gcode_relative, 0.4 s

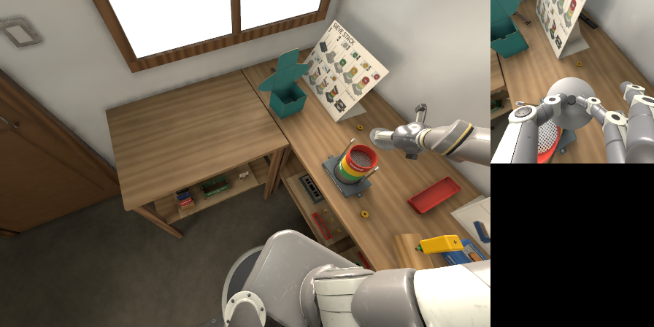R 669 -26 225, 55 28 -78, 43 -90 -3, 12, tips 0 -20 175, 30 95 177, 0 15 177, -30 95 176. Base. Camera -4 190 875, 41 24 -88, 51 -86 0

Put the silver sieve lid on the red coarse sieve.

G91 G1 X-81.6 Y33.5 Z14.4 A0.1 B0.1 C1.6 S0.0
